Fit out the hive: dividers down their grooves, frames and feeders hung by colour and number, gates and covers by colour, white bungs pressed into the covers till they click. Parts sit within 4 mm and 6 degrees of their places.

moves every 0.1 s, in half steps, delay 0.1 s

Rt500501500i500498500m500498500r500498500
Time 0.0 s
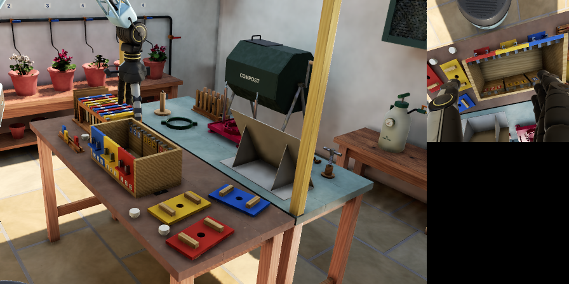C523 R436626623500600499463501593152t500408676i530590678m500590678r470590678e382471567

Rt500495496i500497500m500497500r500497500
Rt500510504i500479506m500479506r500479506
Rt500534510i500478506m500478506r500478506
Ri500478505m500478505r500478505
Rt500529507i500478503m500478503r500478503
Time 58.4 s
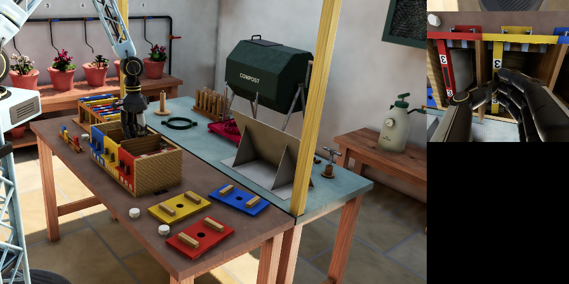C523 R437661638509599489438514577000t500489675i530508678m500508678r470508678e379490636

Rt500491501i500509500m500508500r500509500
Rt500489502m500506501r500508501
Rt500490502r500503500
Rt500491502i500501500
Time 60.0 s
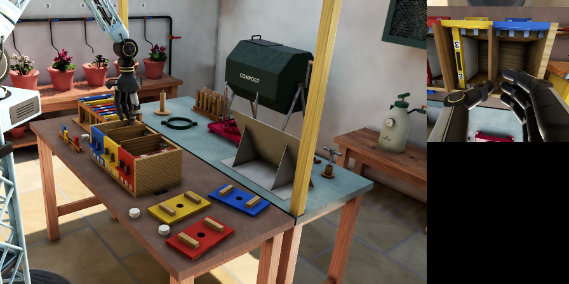C523 R424649668506599492437510577013t500480676i530517678m500517678r470517678e361487641

R455502599505500504500e469522529
R457500601505500504500e468524531
R457498601505500504500
R458500599505500504500
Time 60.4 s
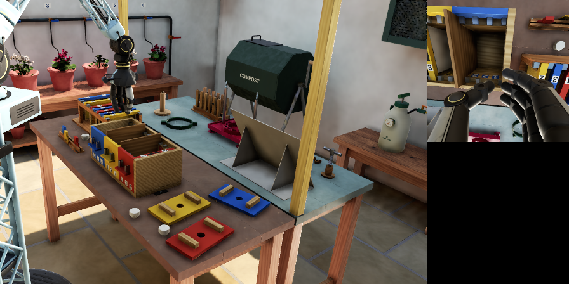C523 R416649686504600494437507578013t500481676i530517678m500517678r470517678e355491647

R455500599505500504500
R455502599505500504500
R456502598506500502500
R458510592506500502500e478534531
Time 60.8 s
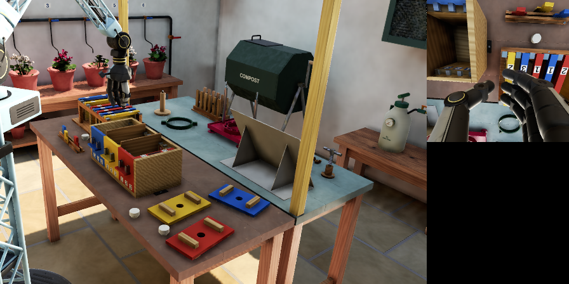C523 R406649710502600497437503578013t500481676i530517678m500517678r470517678e350497653

R464518578e483538532
R476534553503500502500e495538529
R490540525
R499528507
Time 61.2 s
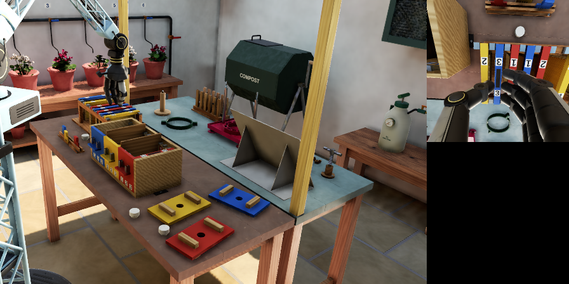C523 R399654724500600499437501578013t500481676i530517678m500517678r470517678e346505660

hold
hold
hold
hold
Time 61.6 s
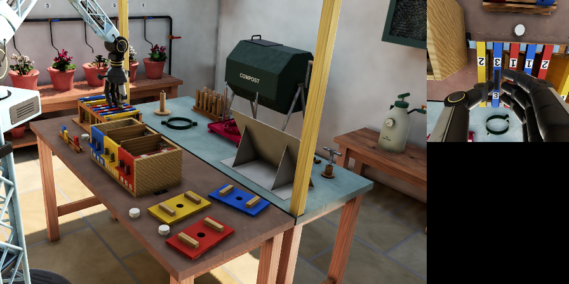C523 R399657725500600500437500578013t500481676i530517678m500517678r470517678e347507662

R500512500
R500524500
R500528500
R500520500
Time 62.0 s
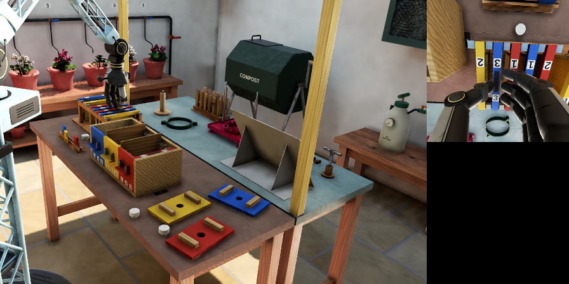C523 R399659725500600500437500578013t500481676i530517678m500517678r470517678e348508662

hold
R500504500
R500500500
hold
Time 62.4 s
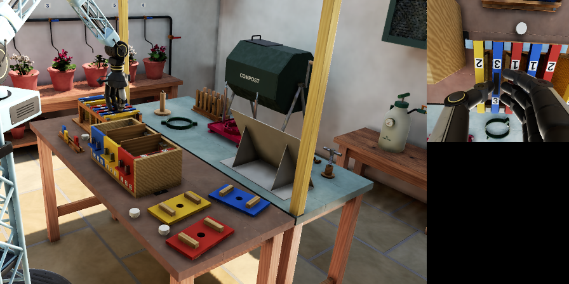C523 R399662725500600500437500578012t500481676i530517678m500517678r470517678e349510663

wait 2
Rt500503500i500498500m500496500r500497500
Rt500505500i500496500m500495500r500496500
Rm500495500r500496500
Rt500505500i500496500m500495500r500496500
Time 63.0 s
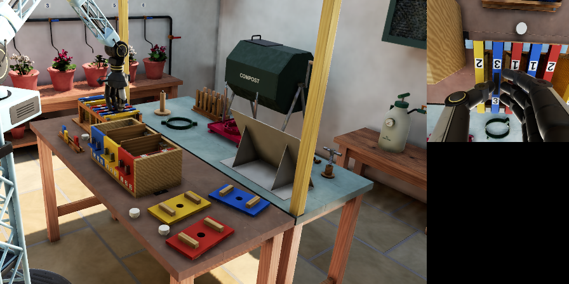C523 R399662725500600500437500578008t500483676i530516678m500514678r470515678e349510663

Rt500505500i500496500m500495500r500496500
Rt500505500i500496500m500495500r500496500
Rt500505500i500496500r500496500
Ri500496500r500496500
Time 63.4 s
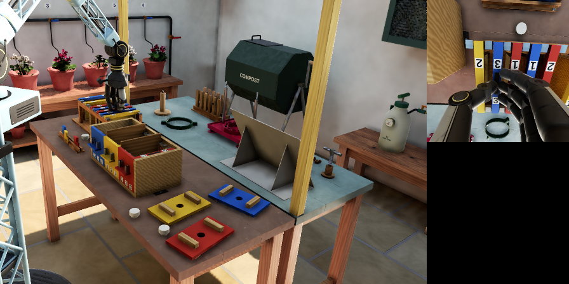C523 R399662725500600500437500578000t500488676i530511678m500510679r470511678e349510663

Rt500507497i500498499m500494498r500497499
Rt500520490i500491496m500487494r500491496
Rt500531481i500485492m500480490r500484492
Rt500534479i500483492m500479490r500482491
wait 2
R500488500
R500468500
